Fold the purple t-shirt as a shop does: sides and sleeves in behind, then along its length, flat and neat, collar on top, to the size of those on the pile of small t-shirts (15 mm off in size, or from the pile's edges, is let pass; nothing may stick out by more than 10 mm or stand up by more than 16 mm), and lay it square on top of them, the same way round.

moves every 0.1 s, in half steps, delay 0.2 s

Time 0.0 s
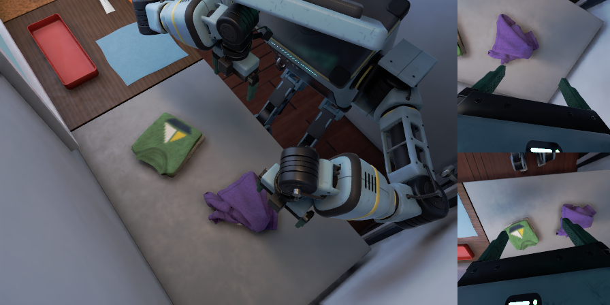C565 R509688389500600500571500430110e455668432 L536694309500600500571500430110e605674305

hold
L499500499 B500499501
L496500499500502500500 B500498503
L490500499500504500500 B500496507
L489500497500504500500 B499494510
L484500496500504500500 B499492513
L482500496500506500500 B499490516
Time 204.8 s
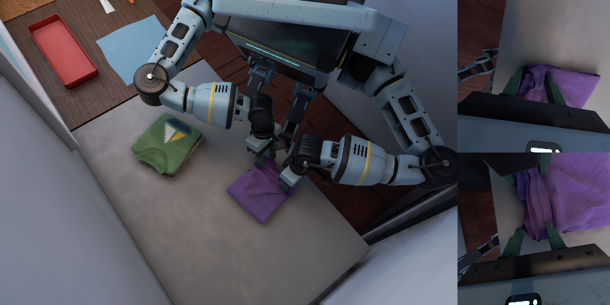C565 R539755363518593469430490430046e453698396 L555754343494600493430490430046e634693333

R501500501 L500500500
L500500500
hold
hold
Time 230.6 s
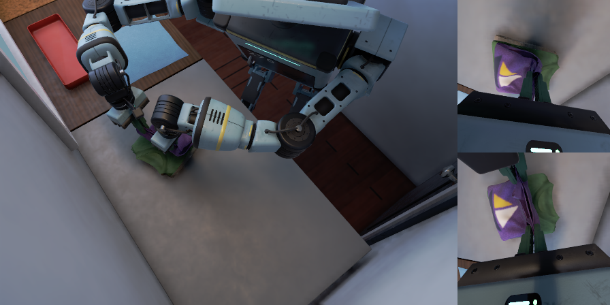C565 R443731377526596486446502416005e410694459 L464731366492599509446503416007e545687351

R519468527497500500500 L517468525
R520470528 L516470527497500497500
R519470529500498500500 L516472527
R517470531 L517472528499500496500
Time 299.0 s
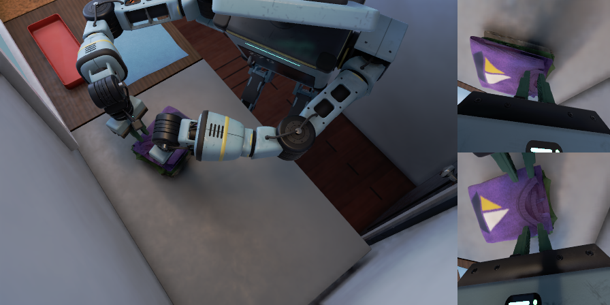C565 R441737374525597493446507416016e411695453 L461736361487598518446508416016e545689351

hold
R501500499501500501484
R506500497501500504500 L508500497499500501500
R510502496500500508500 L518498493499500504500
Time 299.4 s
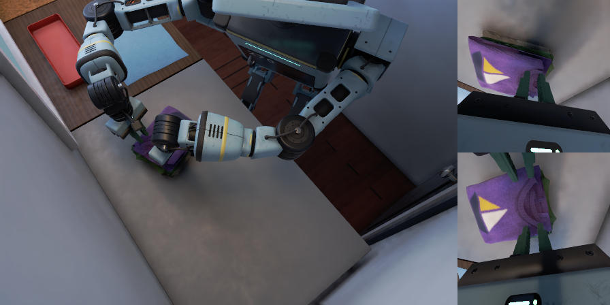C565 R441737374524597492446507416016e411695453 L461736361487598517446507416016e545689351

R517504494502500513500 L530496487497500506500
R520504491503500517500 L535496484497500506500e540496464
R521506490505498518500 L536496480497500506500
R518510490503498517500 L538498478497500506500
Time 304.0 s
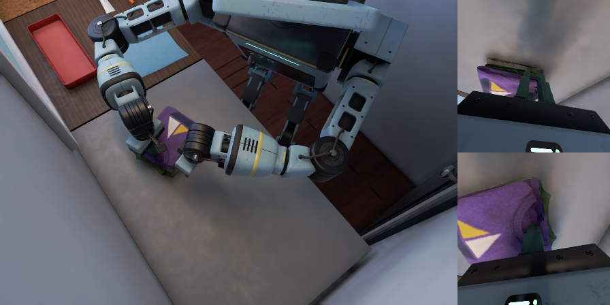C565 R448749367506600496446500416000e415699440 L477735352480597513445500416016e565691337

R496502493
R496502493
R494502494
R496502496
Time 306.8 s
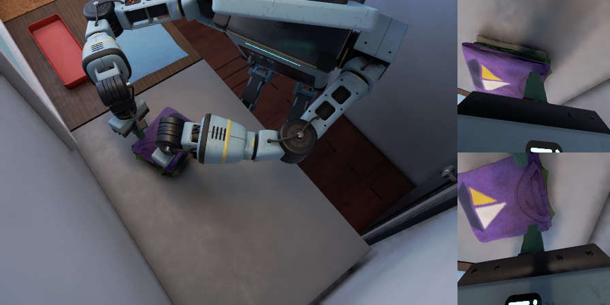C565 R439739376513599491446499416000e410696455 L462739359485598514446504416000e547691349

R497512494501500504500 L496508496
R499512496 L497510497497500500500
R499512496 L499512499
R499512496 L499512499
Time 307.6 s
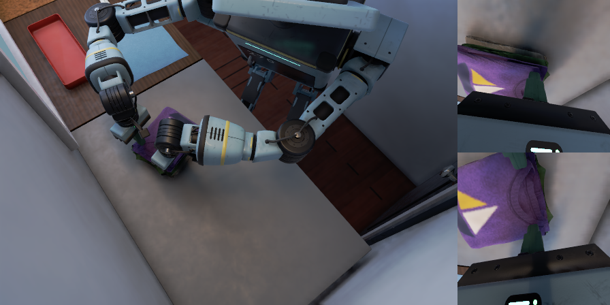C565 R438744373510599493446500416000e411698451 L461743358485598511446501416000e546693350

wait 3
R500502500 L500502500
R500506500 L500506500
R500510500 L500510500
R500510500 L500510500
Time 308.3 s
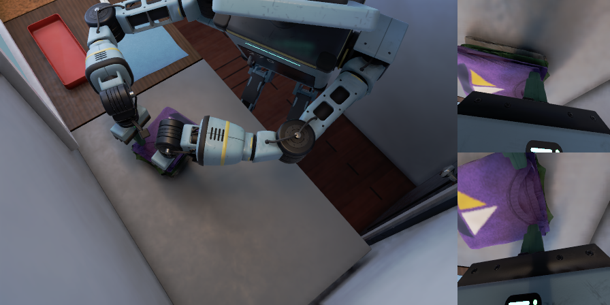C565 R438745373510599493446499416000e411698451 L461744358485598511446501416000e546693350

R500510500 L500510500
R500512500 L500512500e504498499
R500512500 L500512500
R500498500 L500500500
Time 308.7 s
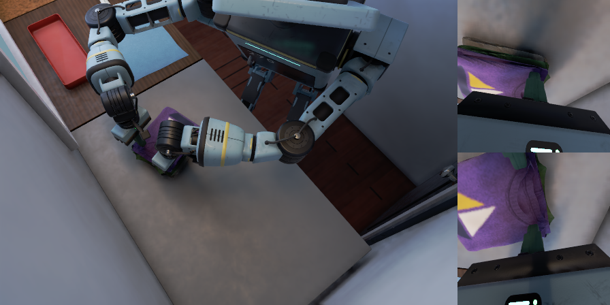C565 R438746373510599493446499416000e411699452 L461745358485598511446501416000e547694350

hold
R499498499
hold
hold
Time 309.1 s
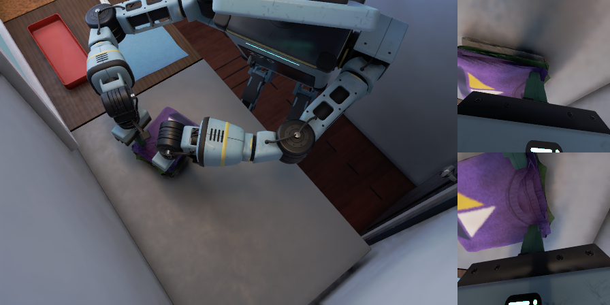C565 R438747373510599493446499416000e412699452 L461746358485598511446501416000e547693350

hold
R500504500
R499506499500502500500 L499502499499500501500
hold
hold
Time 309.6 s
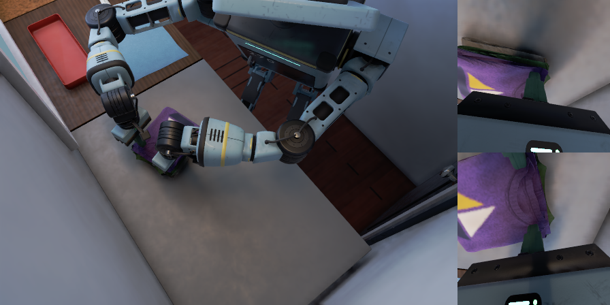C565 R438747373510599493446499416000e412699452 L461746358485598511446501416000e547694350

R500502497501500499500
L499502499
R497502497 L499502496
R497502497 L499502496
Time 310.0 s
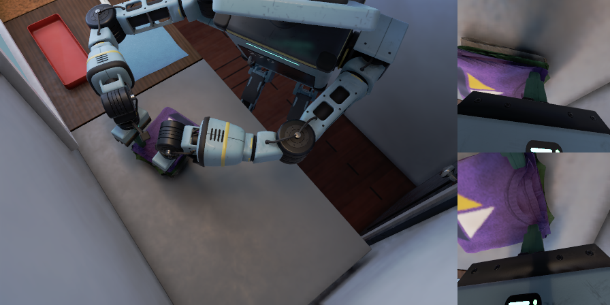C565 R438748373510599493445500416000e412699451 L461746358484598510446500416000e547694350

R496502496 L497502494
R496502496
R497502494 L497504494
R497502494 L497502494
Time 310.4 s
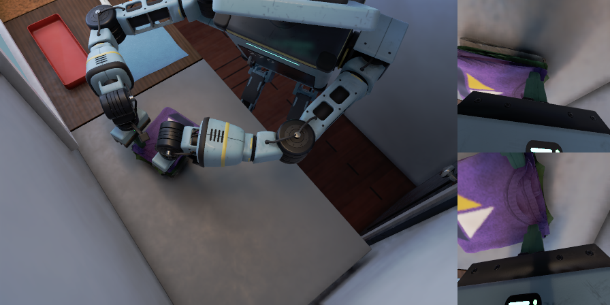C565 R438748373511599494445501416000e412699451 L461746357484598510445500416000e547694350

R496502496 L496502493
R494502494 L496502493
R494502494 L496502493
R494502494 L497502492
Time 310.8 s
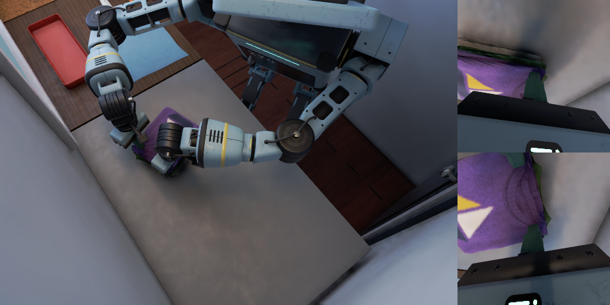C565 R437748372511599494445501416000e412699450 L460746356484598510445500416000e546694351

hold
L499502496
hold
hold
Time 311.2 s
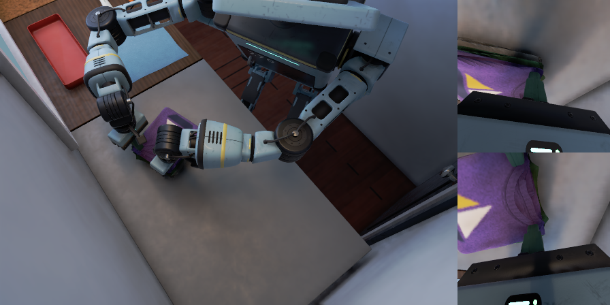C565 R436748371511599494445501416000e412699449 L460746355484598510445500416000e546694351

R497502497 L499502496
L497502494
R497502494 L497502494
R497502494 L497502494
R496502496 L497502494
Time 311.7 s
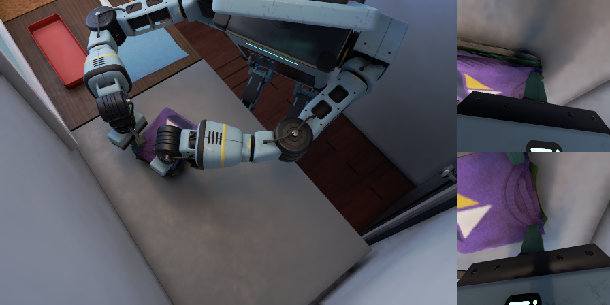C565 R436748371511599494445500416000e412699449 L459746354484598510446500416000e545694351

R496502496 L497502494
R494502494 L497502494
L496502496
R499502496 L497502497
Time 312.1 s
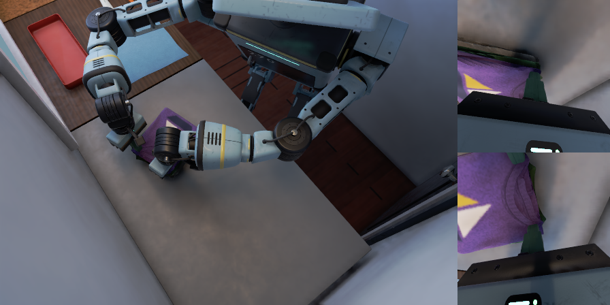C565 R435748370511599494445500416000e412699449 L459746353484598510446500416000e545693352

hold
hold
hold
hold
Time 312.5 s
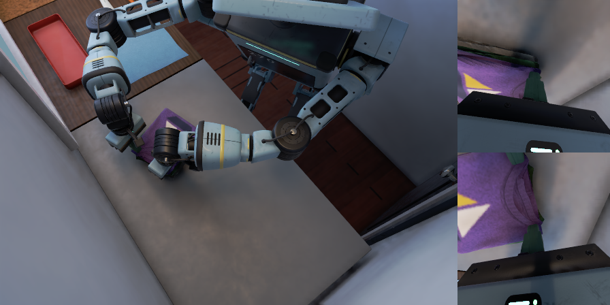C565 R435748369511599494445500416000e412699448 L459746353484598510446500416000e544693352

R500492500 L499494499
R500480500 L499482499
R501468501 L500470500
R504460504499500499500 L503462506
R510458510497500497500 L506460514
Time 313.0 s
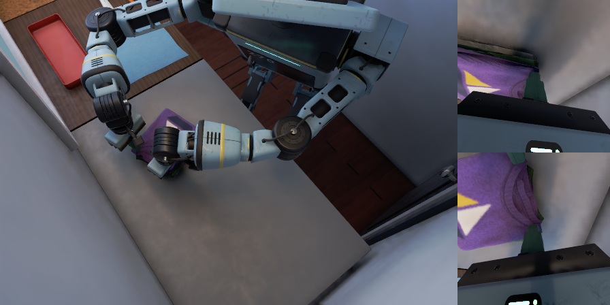C565 R435745369511599494445500416000e412699448 L459744353484598510446500416000e544693352

R514462517497500494500 L509462522
R519468521496500493500 L513468527
R519470524496500493500 L515474528
R523474528496500493500 L516476532500500497500
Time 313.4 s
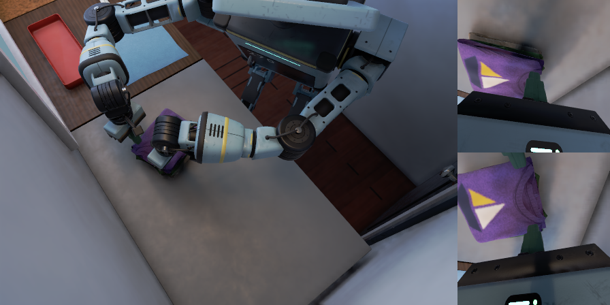C565 R437737372513599491445500416000e411696450 L460735356484598510446500416000e545689351

R524480529496500493500 L516478535
R522486527496500493500 L515484531
R517492520497500494500 L513492524
R509496511 L507498513
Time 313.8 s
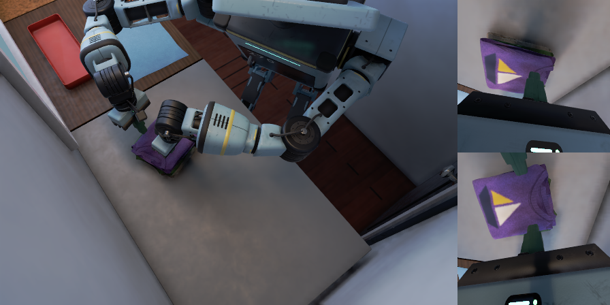C565 R441732377518598488445500416000e410695456 L463731362485598510446500416000e548687349

L501500504
hold
hold
hold
R509500511500500500528 L507500515497500500528
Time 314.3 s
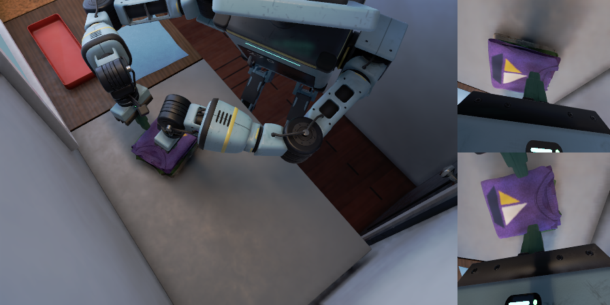C565 R444731380520597487445500416000e410694459 L465730365485598510446500416000e549687348

R519502527499500501500 L517500531496500501500
R530502543494500503500 L526502545494500503500e511494489
R538504553493500504500 L532504553493500502500
R539506557494500503500 L536504557493500502500
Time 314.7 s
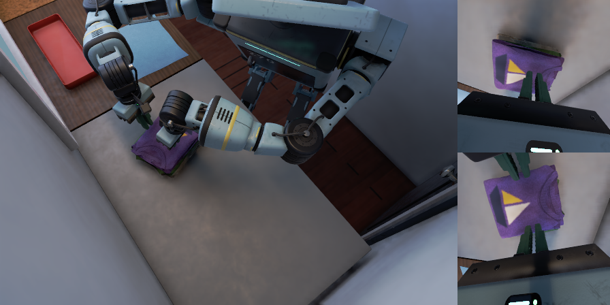C565 R445731381520597487445500416008e409694461 L466730368485599509446499416008e549687347

R538510556494500503500 L535508556493500502500
R536520552496500504500e499490547 L532520550494500500500
R532528548496498504500 L529528548494500500500
R525530538496498501500 L523530536496500501500
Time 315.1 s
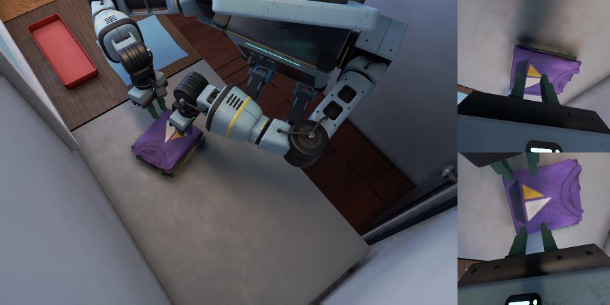C565 R453732393517597482445494417028e409693472 L473731379483599503446493416028e552686345

R517526528497500500500 L516526527497500500500
R509514514 L507514513
L501504504
hold
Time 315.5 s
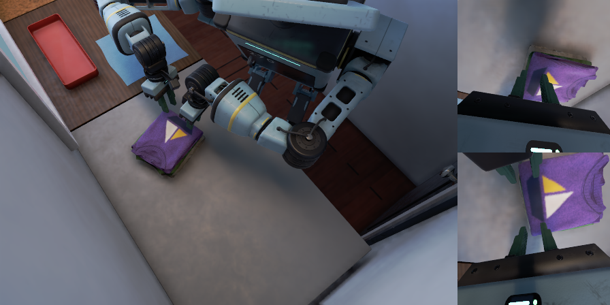C565 R459738403515596478446490417028e410693480 L479737389482598499446489417028e552689345

hold
R500506500 L500504500
R500512500 L500510500
R500516500 L500516500
R500518500 L500520500
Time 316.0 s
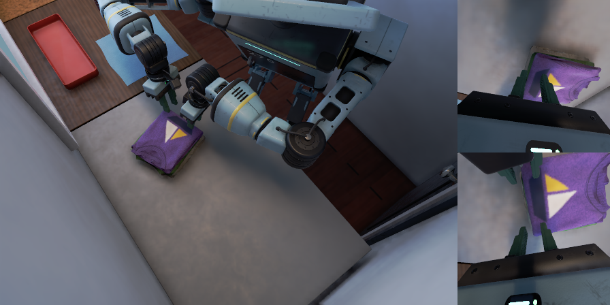C565 R460739403515596478446490417028e410693480 L479738389483598499446489417028e551689346

R500522500 L503522500
R500522500 L503520500
R500522500 L500520500e500504500
R501520501 L499520501
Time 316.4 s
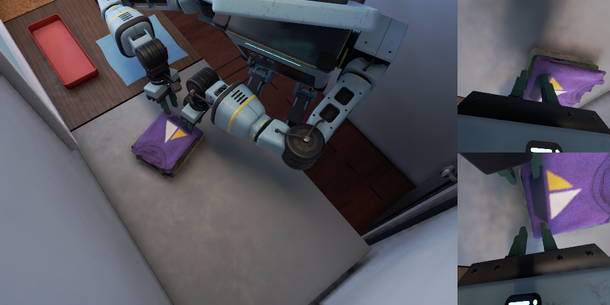C565 R460743403515597478446490417028e410694480 L479742389483599499446490417028e552691345

R500516500 L500516500
R500512500 L500512500
L500508500
hold
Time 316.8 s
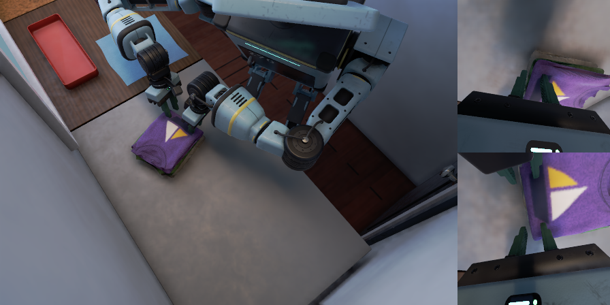C565 R460747403515596478446490417028e410696481 L479746389483598499446489417028e552693346

L500502500
hold
R500504500500500500497 L500502500500500500497
R499504499
L499502499
R499504499501500499497 L499502499501500499497
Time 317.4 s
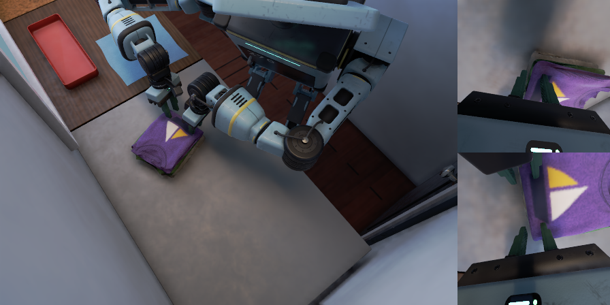C565 R460748403515596478446489417027e410696481 L479747390483598498446489417028e552693346

R499504499 L499502499
R499504499503500500497 L499502499501500499497
R499504499 L500502497
R499504499501500499497 L500504497501500499497
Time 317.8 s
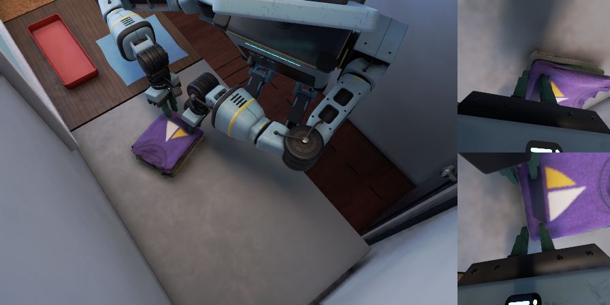C565 R459748403515596478446489417022e410696481 L479747389483598498446489417022e552693346

R499504499501500499500 L499504499
R499504499501500499497 L499502499500500500497
R499504499 L497502497
R499506499503500500497 L497504497501500499497
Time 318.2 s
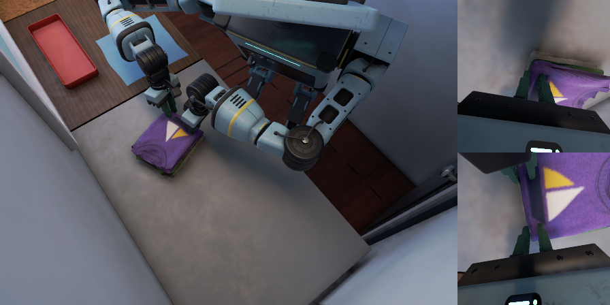C565 R459748402515596478446490417017e410696480 L479747389483599499446490417017e552693346

R499504499
R499504499501500499497 L500504497501500499497
L499504496
R499506499501500499497 L499504496500500500497
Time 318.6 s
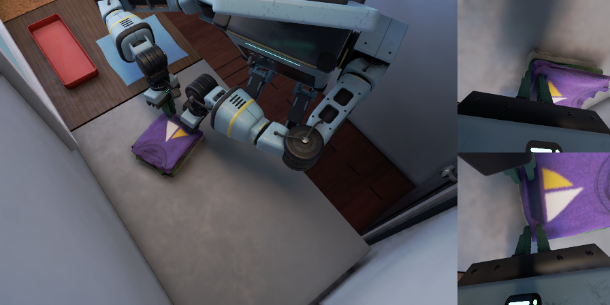C565 R459748402515597479446490416012e410696479 L479747388483599499446490417012e552693346

R497506497
R497504497 L497506497
R497504497 L497506497501500499500
L499506496
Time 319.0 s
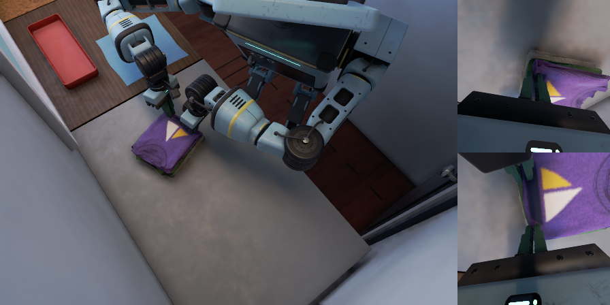C565 R459748401516596479446491416005e410696479 L478746388483599499446490417007e552693346

R496504496 L499506496501498499496
L497506494
R496506496 L497506494500500500500
hold
